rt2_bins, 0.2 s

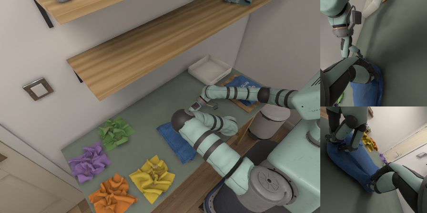R 543 36 812, 15 27 -95, 4 96 28, 0, tips 16 36 104, 17 49 106, 3 48 103. L 407 37 812, 2 28 -96, -97 22 4, 0, tips 11 -48 100, 18 -38 101, 3 -57 105. Base. Camera 127 509 1720, 52 -35 -78, -63 -78 -7

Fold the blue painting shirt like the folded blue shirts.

0 128 128 128 128 128 128 177 126 105 134 128 145 132 128 137 130 128 128 128 128 128 128 182 127 150 132 129 114 131 128 121 130 128 128 128
